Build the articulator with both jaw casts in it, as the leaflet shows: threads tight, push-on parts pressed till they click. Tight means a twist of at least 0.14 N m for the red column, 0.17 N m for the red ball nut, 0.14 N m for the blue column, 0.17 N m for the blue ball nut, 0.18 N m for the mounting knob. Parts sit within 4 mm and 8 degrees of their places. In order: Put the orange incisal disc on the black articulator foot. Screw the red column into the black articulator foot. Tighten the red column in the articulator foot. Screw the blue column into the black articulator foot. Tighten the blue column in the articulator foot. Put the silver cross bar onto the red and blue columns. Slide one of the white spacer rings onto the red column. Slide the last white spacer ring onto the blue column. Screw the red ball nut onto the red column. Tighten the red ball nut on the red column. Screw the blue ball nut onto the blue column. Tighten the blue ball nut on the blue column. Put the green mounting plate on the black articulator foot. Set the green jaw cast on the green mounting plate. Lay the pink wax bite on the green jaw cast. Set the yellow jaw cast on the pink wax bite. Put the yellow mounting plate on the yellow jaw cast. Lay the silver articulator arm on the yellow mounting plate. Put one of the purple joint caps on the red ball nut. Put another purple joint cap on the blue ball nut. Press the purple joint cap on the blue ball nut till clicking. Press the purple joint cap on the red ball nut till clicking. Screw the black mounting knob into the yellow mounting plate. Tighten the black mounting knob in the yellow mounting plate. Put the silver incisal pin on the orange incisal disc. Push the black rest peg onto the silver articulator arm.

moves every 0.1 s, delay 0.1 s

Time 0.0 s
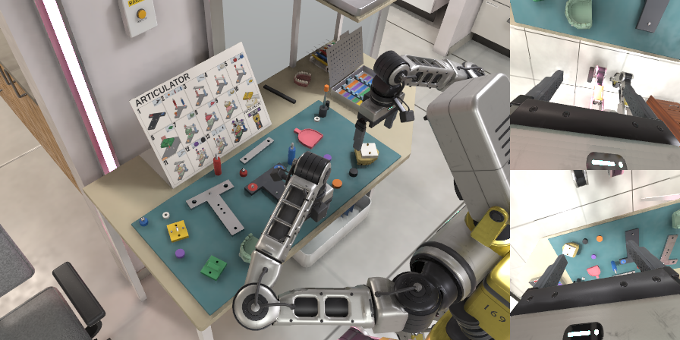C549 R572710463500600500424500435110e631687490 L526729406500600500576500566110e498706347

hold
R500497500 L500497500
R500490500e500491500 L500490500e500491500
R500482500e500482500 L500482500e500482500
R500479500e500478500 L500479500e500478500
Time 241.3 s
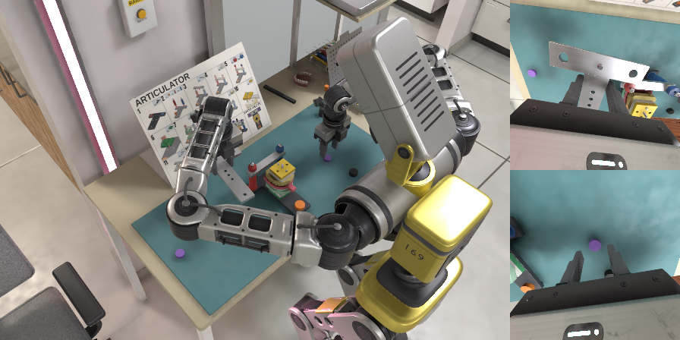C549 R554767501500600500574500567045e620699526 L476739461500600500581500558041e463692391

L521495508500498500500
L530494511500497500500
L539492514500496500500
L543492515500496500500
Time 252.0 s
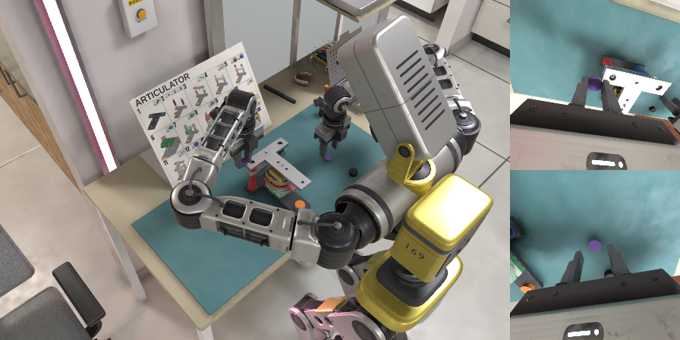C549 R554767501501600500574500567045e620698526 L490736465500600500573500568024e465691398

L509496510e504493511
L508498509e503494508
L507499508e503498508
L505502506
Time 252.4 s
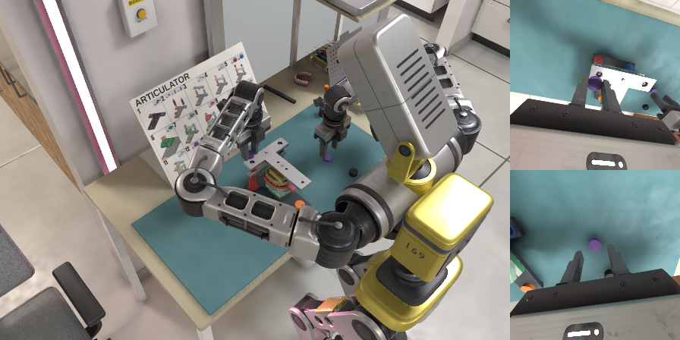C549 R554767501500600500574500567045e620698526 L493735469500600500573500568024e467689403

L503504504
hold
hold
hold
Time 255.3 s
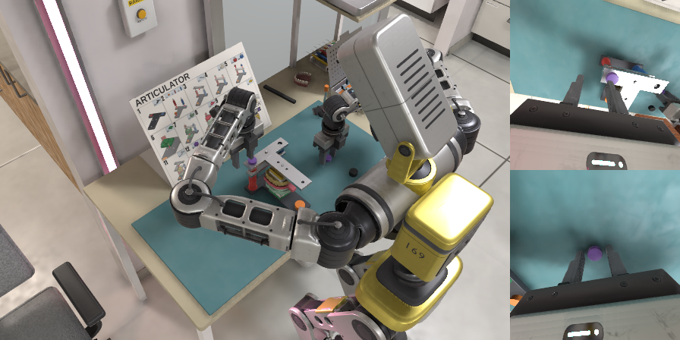C549 R554776501500600500573501568024e619702526 L486737461500600500574500567040e464692393

L479515478
L483516482
L490512488e498502486
L495507494
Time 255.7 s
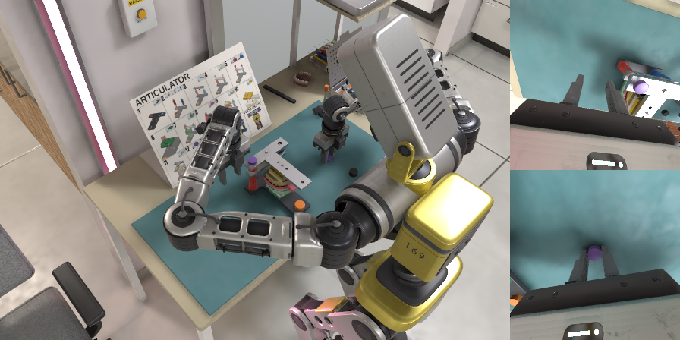C549 R554776501500600500573500568025e619702526 L478743453500600500574500567040e462694383

L498503498
hold
hold
hold
R499491500
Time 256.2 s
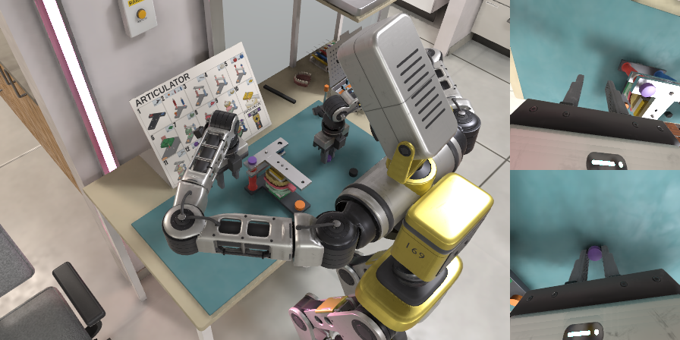C549 R554776501500600500573500568025e619702526 L478744452500600500574500567040e462694382

R497482499500498500500
R494477498500495500500
R489476497500492500500
R483474495500488500500
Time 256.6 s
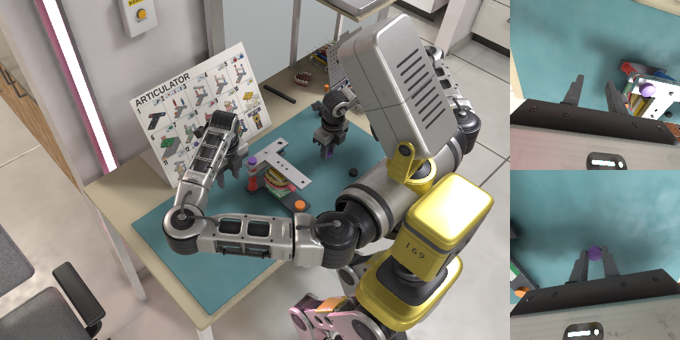C549 R552768501500600500570500572025e617698526 L478744452500600500574500567040e462694382

R479472493500485500500
R474468491500482499500
R469463491500479500500
R467462490500477500500
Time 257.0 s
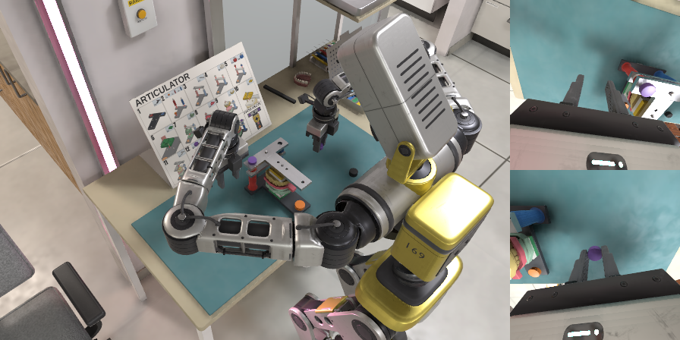C549 R542755497500600500550500586025e606692525 L478744452500600500574500567040e462694382

R467463490500476500500
R467468490500476500500e468481490
R467474490500476500500
R471482491500479500500
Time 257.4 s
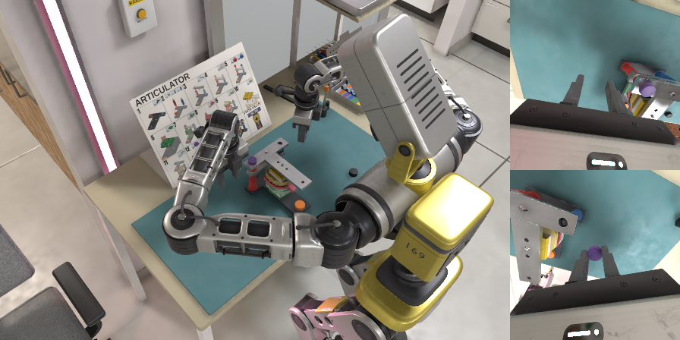C549 R527740493501600500516500599025e591685521 L478744452500600500574500567040e462694382

R478490493500484501500
R484495495500489501500
R487497496500491501500
R489499497500492500500
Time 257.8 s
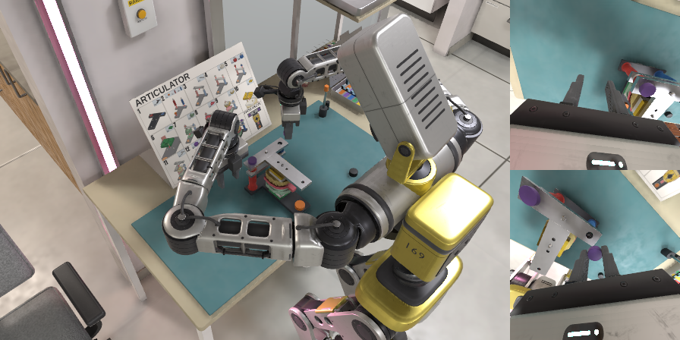C549 R518735490500600500493500600025e584684518 L478744452500600500574500567040e462694382

R490500497500493500500
R493502498500495500500
R496504499
R499504500500499500500
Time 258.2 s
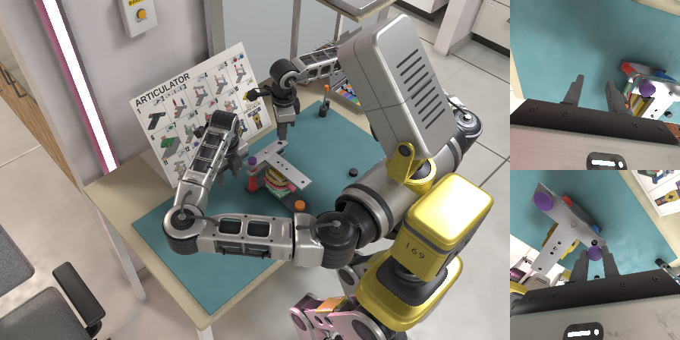C549 R514736489500600500484500599025e581684516 L478744452500600500574500567040e462694382

hold
R500500500
hold
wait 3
R500507499
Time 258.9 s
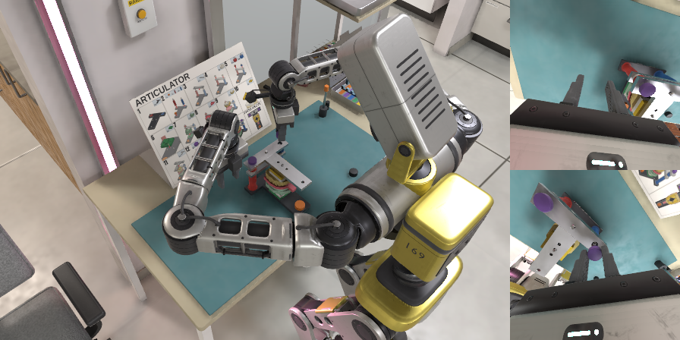C549 R514736489500600500484500599025e581685516 L478744452500600500574500567040e462694382

R500514499
R500515500
R500512500
R500509500
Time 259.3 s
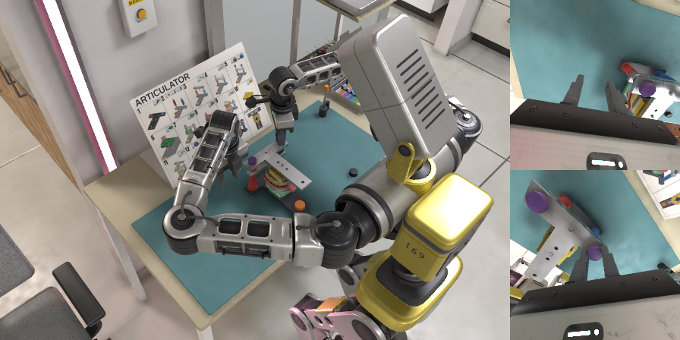C549 R514742489500600500484500599025e581687516 L478744452500600500574500567040e462694382

R500506500
R500503500
hold
hold
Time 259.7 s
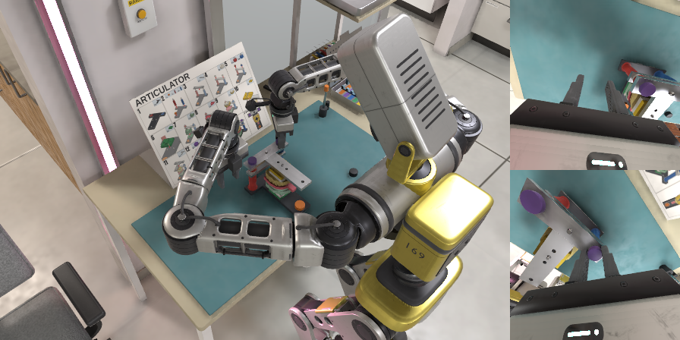C549 R514744489500600500484500599025e581688516 L478744452500600500574500567040e462694382

R500500500500500500512 L505499499500507500460
R500499500 L510498497500515500500
R500492500 L518496495500525500500
R500485500 L524495494500533500500
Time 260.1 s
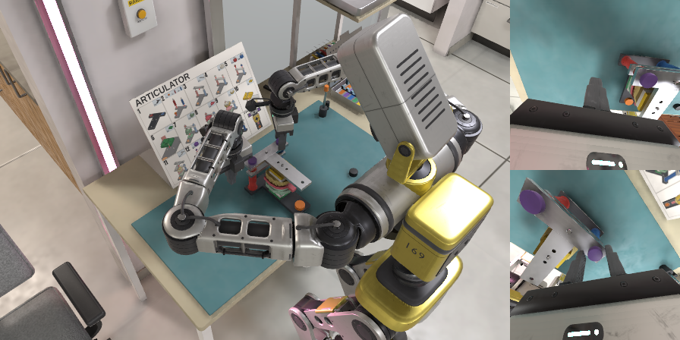C549 R514742489500600500484500599037e581688516 L482743451500600500587500550000e462694382

R500486500 L528494493500539500500
R500491500500499500464 L530494492500542500500e500496505
R500496500500496500500 L531494492500543500500e501495506
R500500500500494500500 L531494492500544500500e501497508
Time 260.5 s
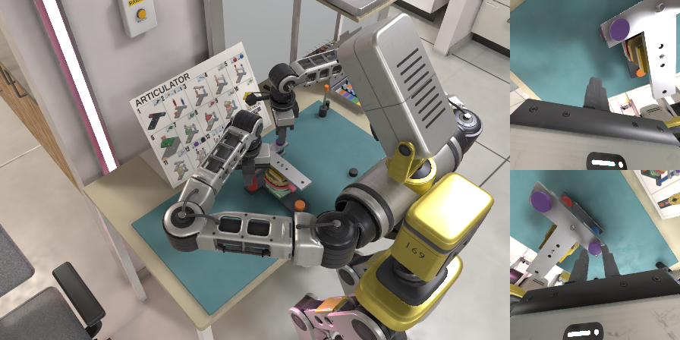C549 R514738488500600500480500598000e581685516 L497740447500600501598500482000e462693384

R500502500500495500500 L530494492499544500500e501496510
R500501500500496500500 L530494491499543499500
L531494491500543499500
L531494492500543500500
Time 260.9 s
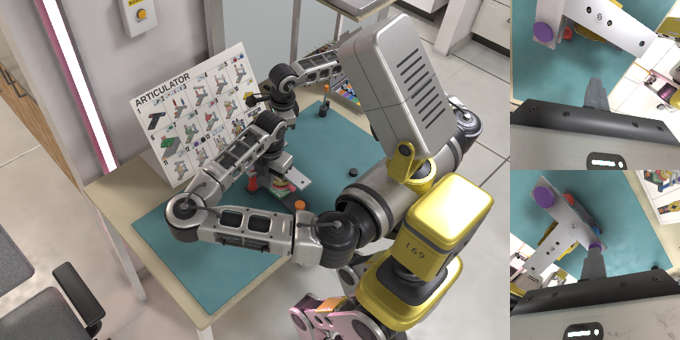C549 R514738488500600500475500597000e581686516 L509737444500600500572500431000e463692389

L529495495500540500500
L526496499500535500500
L520499508500524500500
L514501517500513500500
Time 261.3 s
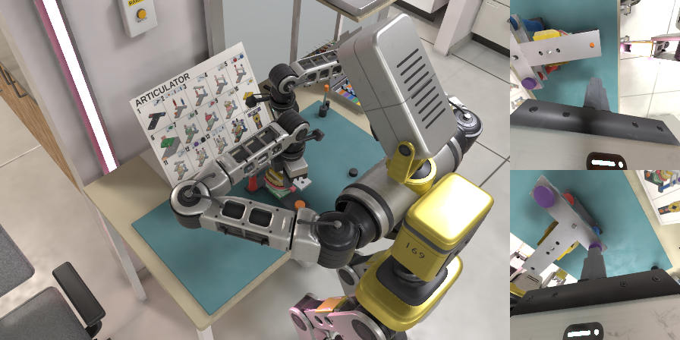C549 R514738488500600500475500597000e581686516 L520736444500600501529501404000e465692398

L509503522
L506504522500501499500
L504508517
L503512511500500500500
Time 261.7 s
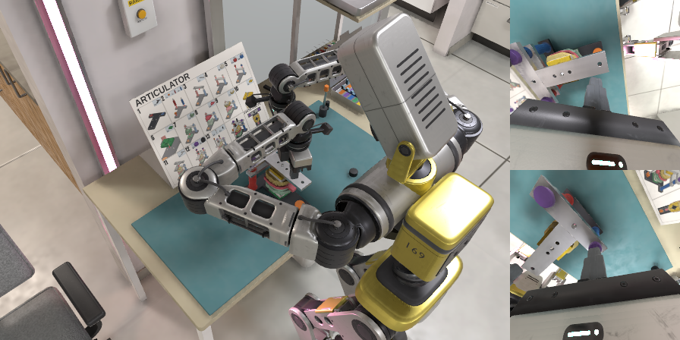C549 R514738489500600500475500597000e581686516 L523738453500600500524500403000e468693407

L502511505
L500508501
L500504500
hold
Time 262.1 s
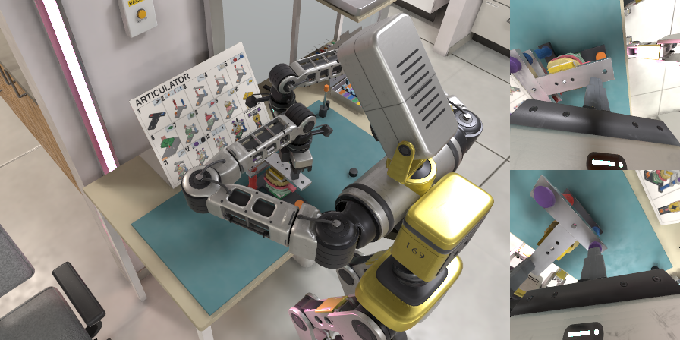C549 R514738488500600500475500597000e581686516 L523742454500600500524500403000e469695408

hold
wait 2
R500503500 L499503500
R500505501 L499505500
R500505501 L499505500
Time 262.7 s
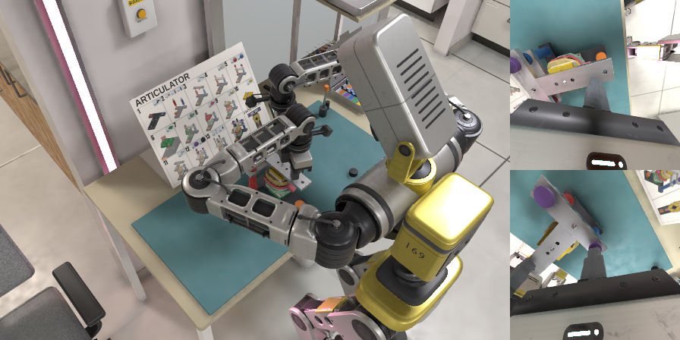C549 R514740489500600500475500597000e581686516 L523743454500600500525500403000e469695408

R500504500 L500504500
R500503500 L500503500
R500502500 L500502500
R500502500 L500502500
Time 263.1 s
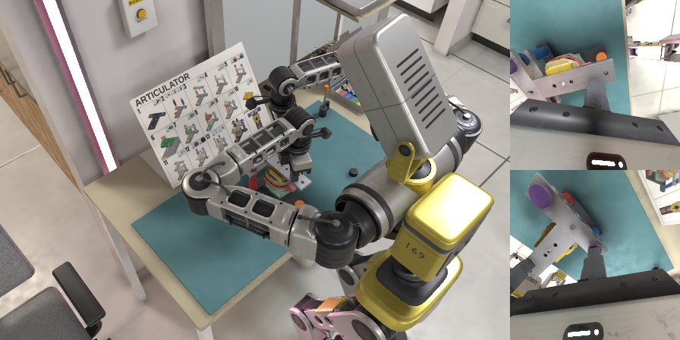C549 R514741489500600500475500597000e581687516 L523744454500600500525500403000e469696407

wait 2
R500503500 L500503500
R500504500 L500504500
R500506500 L500506500
R500508500 L500507500
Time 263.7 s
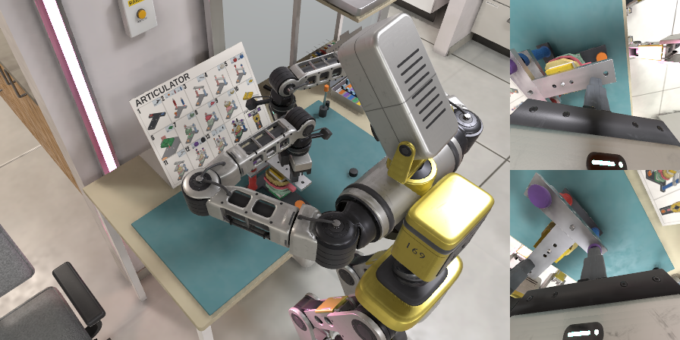C549 R514741489500600500475500597000e581687516 L523744454500600500525500403000e469696407

R500509500 L500508500
R500509499 L500509500
R500510499 L500510500
R500509500
R500507500 L500507500
R500505500 L500505500
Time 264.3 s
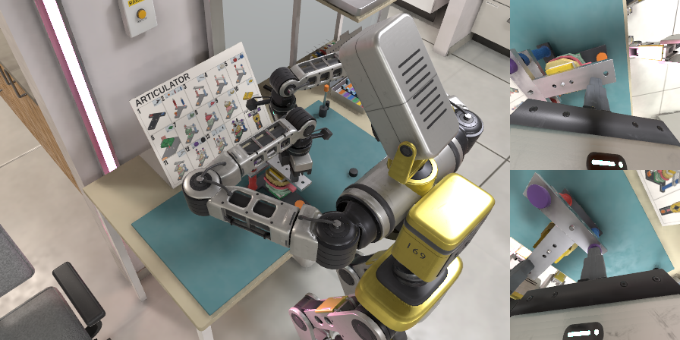C549 R514741489499600501475499597000e581687516 L523744454499600500525501403000e469696408

R500503499 L500504500
R500502499 L500502500
R500501500 Le499496499
hold
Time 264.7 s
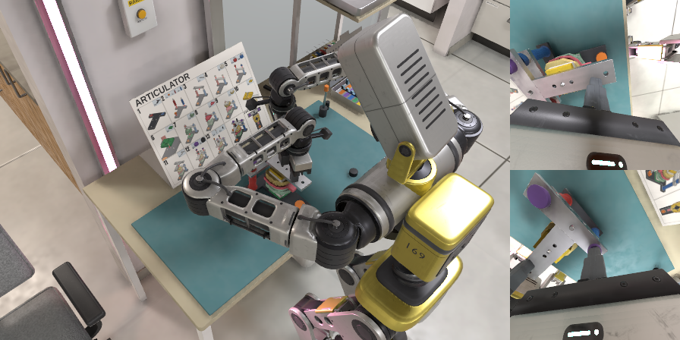C549 R514741489500600500475500597000e581688516 L523744454500600500525500403000e469695408

hold
hold
hold
hold
R500499500 L500499500
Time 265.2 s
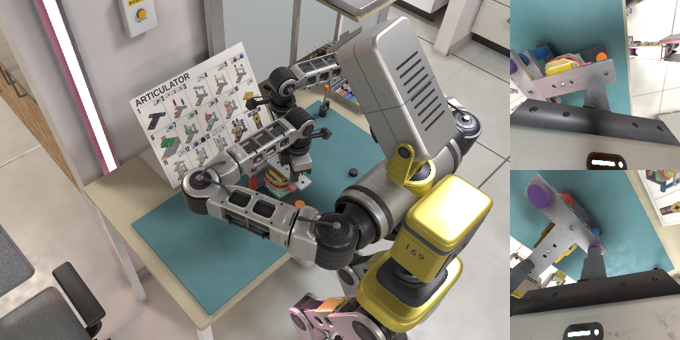C549 R514741489500600500475500597000e581688516 L523744454500600500525500403000e469695408

R500496500 L500496500
R501491500 L500489500
R503488500500499500500 L499484500
R509491502500496500500 L497485499500499500500
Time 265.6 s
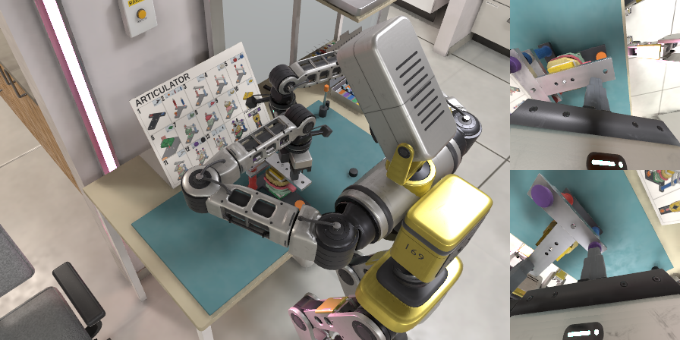C549 R515738489500600500475500597000e581686516 L523740454500600500524500403000e469693408

R517495504500492500500 L493490498500497500500
R526498506500488500500 L485494495500494500500
R533499506500484500500 L476498491500491500500
R535499500500479500500 L466499488500488500500
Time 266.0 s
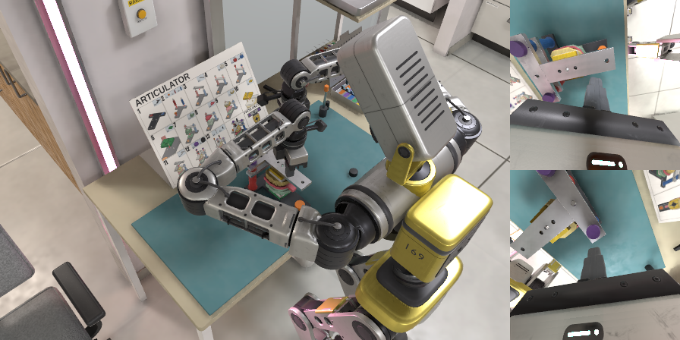C549 R525736491500600500458500591000e591686521 L516737452500600500533500406000e466692401

R532499492500475500500 L460499486500485500500
R524500479500472499500 L458499489500481500500
R514500468500471499500 L459500496499478500500
R502501462500473499500 L463500508499474500500
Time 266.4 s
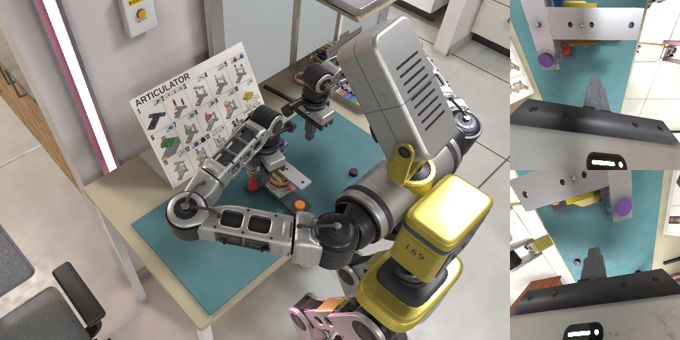C549 R536736483499600501425499567000e596687523 L499736448501600500557500418000e462693386

R492501461499478499500 L470501518500470501500
R485501460499482500500 L483501527500472501500e503496517
R482502461500485500500 L496501532500476500500e505496526
R485502469500488500500 L505501534500480500500e507497530
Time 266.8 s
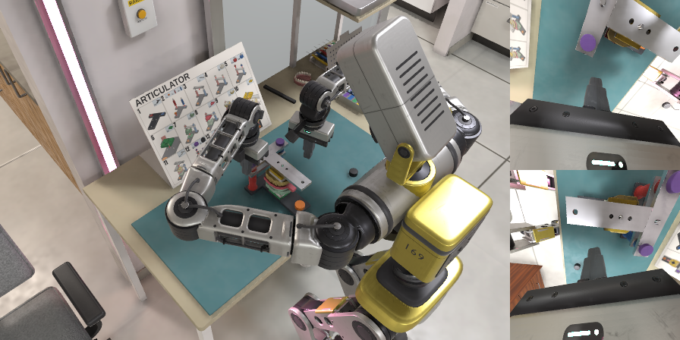C549 R531737465500600500409500542000e581686516 L491736458501600500585499448000e464692392

R489502478500492500500 L509502532500484501500
R493506487499495500500 L508502525500489501500
R497510493 L506502516501493500500
R499511497 L503504508501496500500
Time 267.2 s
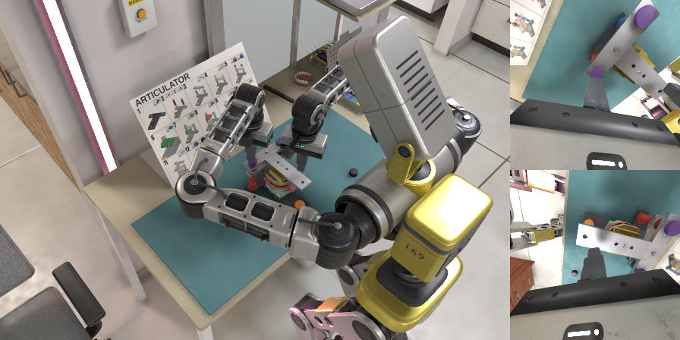C549 R528740458501600500406501534000e575687513 L494738470500600500594500466000e467692403

R500509499500500501500 L501505503
R500507500 L501506501
R500506501 L501506500
R500505500 L500505500
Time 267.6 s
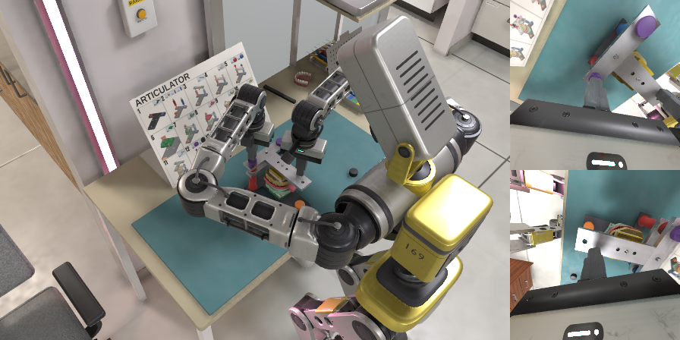C549 R528743458500600500406500534000e575689513 L494740470500600500594500466000e467693404

R500504500 L499503500
R500503500 L500503500
R500502500 L500503500
R500502500 L500502500
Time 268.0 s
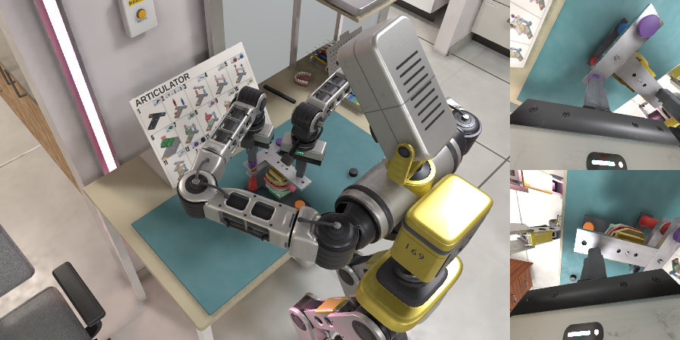C549 R528744458500600500406500534000e575690513 L494741470500600500594500466000e467693404

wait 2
R500503500 L500503500
R500504500 L500505500
R500505500 L500506500
R500507500 L500508500
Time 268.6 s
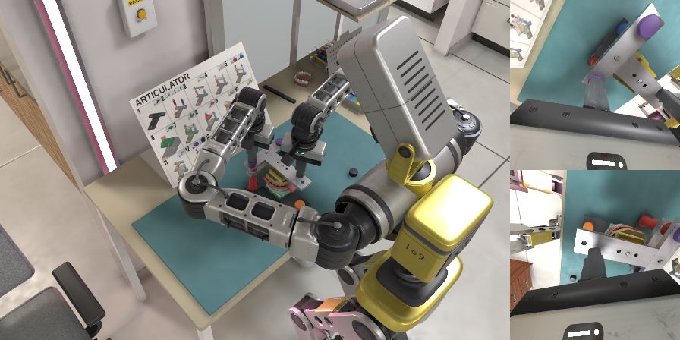C549 R528744458499600500406499534000e575690513 L494741470500600500594500466000e467694404

R500508500 L500509500
R500509500 L500510500
hold
hold
R500507500 L500507500
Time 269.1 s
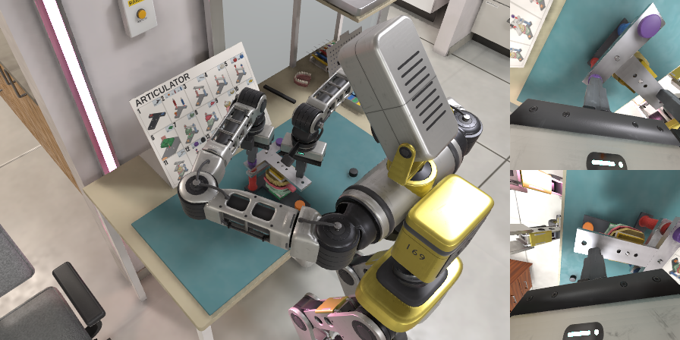C549 R527744458499600500406499534000e575690513 L494741470500600501594501466000e467694403

R500505501 L500505500
R500503501 L500503500
R500502500 L500502500
hold
hold
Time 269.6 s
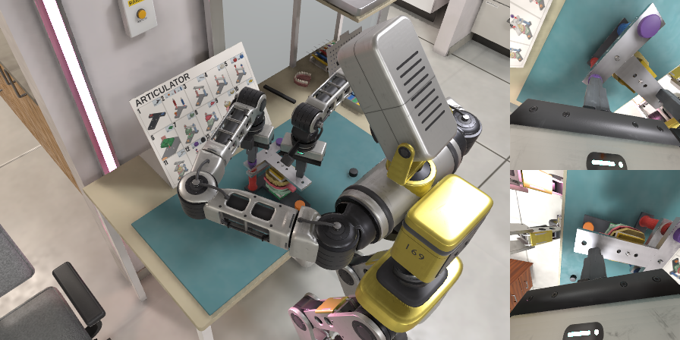C549 R528744458500600500406500534000e575690513 L494741470500600500594500466000e467694404

R500499500 L500499500
R500496500500500500540 L500496500500500500540
R501489501500500500540 L498491499
R503484502500500500529 L496488497
R508484505 L492490495
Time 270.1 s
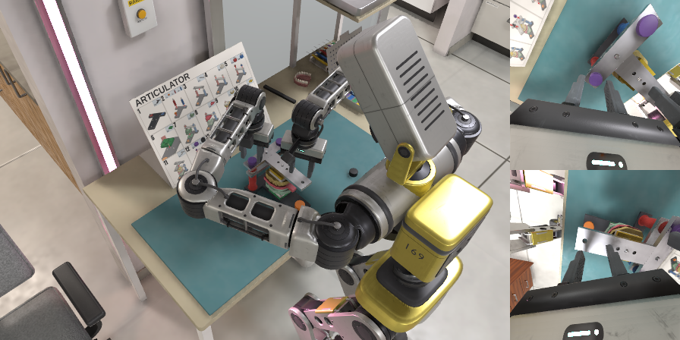C549 R528740459500600500406500534044e576688513 L493738470500600500594500466040e467692403

R513487507 L488494494
R518491509 L486496493
R521495512 L485497492
R526497515 L480497489
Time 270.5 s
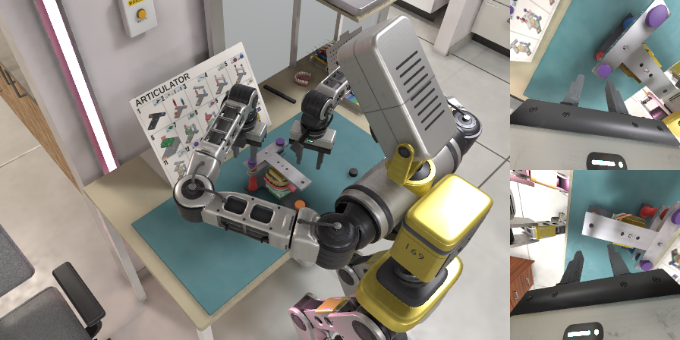C549 R537735464500600500406500534044e583686517 L486736466500600500594500466040e465692399

R529499516e531498514 L475498485e495497480
R529506516 L473499480e494498475
R527513516 L474502476e494502471
R527521517 L478507472e495504469
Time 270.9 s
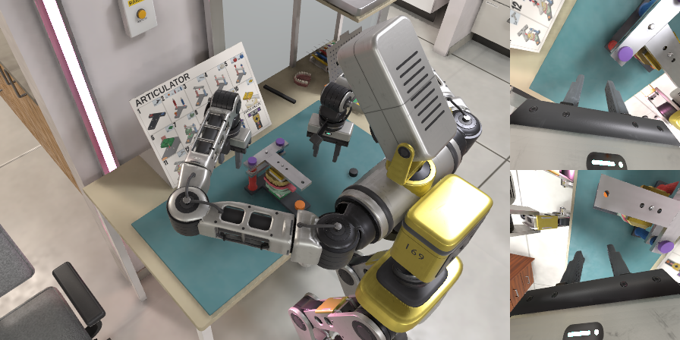C549 R548738470499600500406499534044e597687523 L476735458500600500594500466040e463692388

R527528518500499499500 L482510470
R528533519 L486510472
R530536520 L489508476
R531537520 L493506484
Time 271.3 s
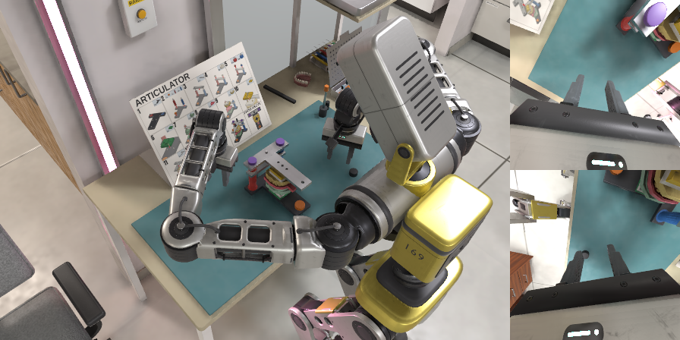C549 R562754480500600500406500533044e614696526 L469740445500600501594500466040e462694375

R530535519 L496504492
R525529516500499500500 L498502497
R520522513
R513514508
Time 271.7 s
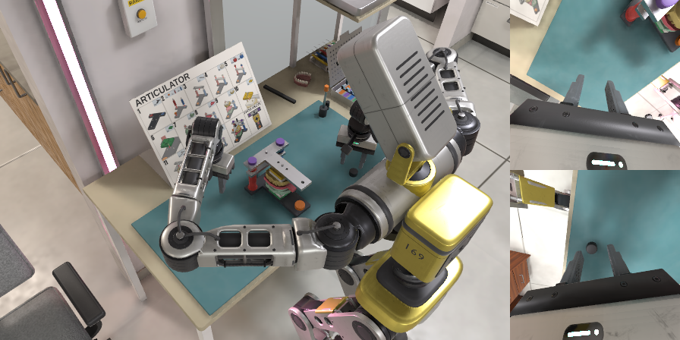C549 R571765486500600500405500532044e631702525 L469740444500600500594500466040e462694372

R506508504
R502503502
hold
R500500500
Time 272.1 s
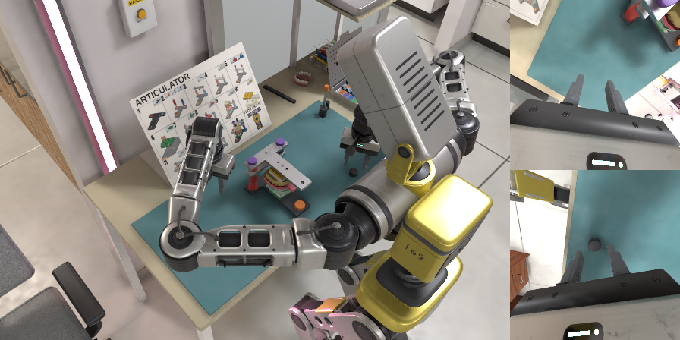C549 R573767487500600500405500532044e634702524 L469740444500600500594500466040e462694372

hold
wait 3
R500506500500495500500
R500512500500491500500
R500516500500492500500
